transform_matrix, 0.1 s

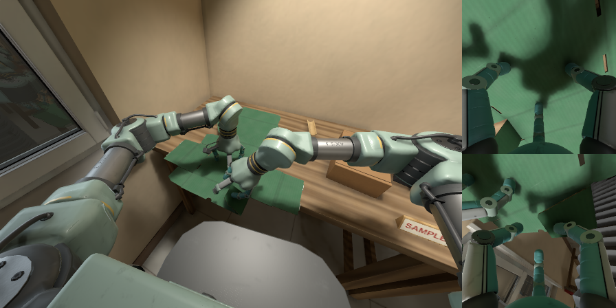R 373 121 60, -5 55 -84, -94 -31 -15, 58, tips 0 -38 146, 31 18 146, -32 18 147. L 518 157 17, 0 -1 -100, 17 99 -1, 98, tips 0 56 147, 51 -30 146, -49 -29 147. Base. Camera 103 24 495, 68 20 -70, 29 -96 0
right matrix: 0.339 -0.940 -0.047 0.373 -0.779 -0.309 0.545 0.121 -0.527 -0.149 -0.837 0.060; gripper: 0.058; thumb: 0.000 -0.038 0.146; index: 0.031 0.018 0.146; middle: -0.032 0.018 0.147
left matrix: -0.986 0.165 0.003 0.518 0.165 0.986 -0.010 0.157 -0.004 -0.009 -1.000 0.017; gripper: 0.098; thumb: 0.000 0.056 0.147; index: 0.051 -0.030 0.146; middle: -0.049 -0.029 0.147
base: 0.000 0.000 0.000

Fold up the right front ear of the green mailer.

right matrix: 0.337 -0.940 -0.050 0.376 -0.790 -0.311 0.528 0.130 -0.512 -0.138 -0.848 0.040; index: 0.030 0.017 0.146
left matrix: -0.986 0.166 0.000 0.517 0.166 0.986 0.002 0.157 0.000 0.002 -1.000 0.011; gripper: 0.101; index: 0.051 -0.030 0.147; middle: -0.051 -0.030 0.147
